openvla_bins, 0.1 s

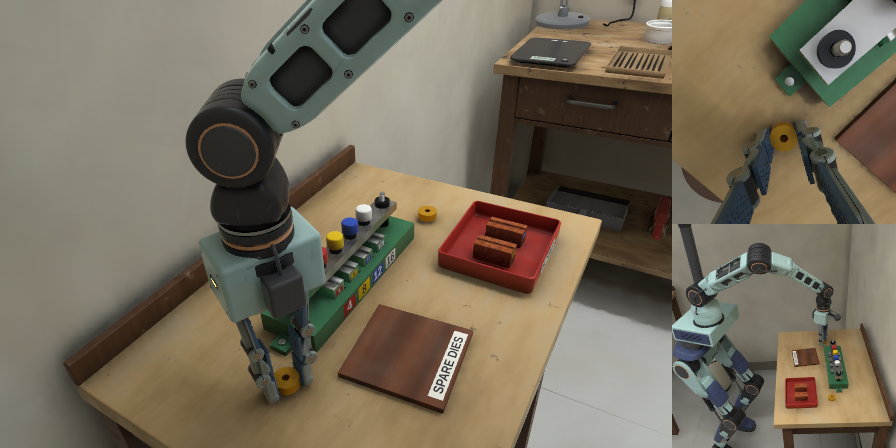R -55 160 561, 7 82 56, 86 -34 38, 27. Base. Camera 465, -7 -83 -56

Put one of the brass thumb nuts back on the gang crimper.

128 122 124 127 123 125 0 128 128 128
